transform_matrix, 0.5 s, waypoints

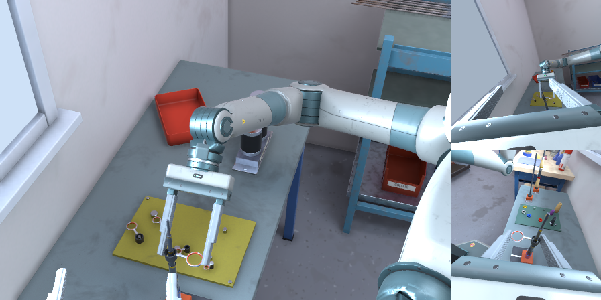R 498 180 207, -22 74 -64, 96 29 0, 77. L 412 428 480, 60 -78 -17, -80 -58 -17, 128. Base. Camera 69 715 1097, 39 -63 -67, -85 -53 0
right matrix: -0.182 0.958 -0.220 0.498 0.613 0.285 0.737 0.180 0.769 0.000 -0.639 0.207; gripper: 0.077
left matrix: -0.032 -0.796 0.605 0.412 -0.238 -0.581 -0.778 0.428 0.971 -0.169 -0.171 0.480; gripper: 0.128
base: 0.000 0.000 0.000

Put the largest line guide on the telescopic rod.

right matrix: -0.183 0.959 -0.218 0.498 0.614 0.284 0.736 0.180 0.767 0.001 -0.641 0.125; gripper: 0.067
left matrix: -0.033 -0.796 0.605 0.412 -0.239 -0.581 -0.778 0.428 0.971 -0.170 -0.171 0.480
